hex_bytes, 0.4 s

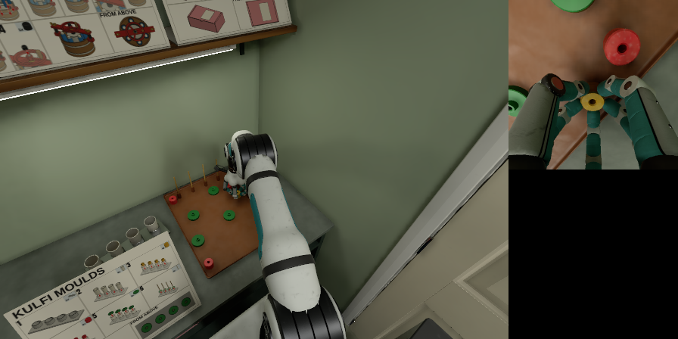R -80 877 767, 0 100 0, 98 0 21, 26, tips 0 -21 146, 20 -6 146, 12 17 146, -12 18 146, -21 -7 146. Base. Camera 912, 0 69 72, 100 0 0

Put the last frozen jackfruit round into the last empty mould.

8017FA75D800800800ECE800800800800800800800800800800800800800800800800800800
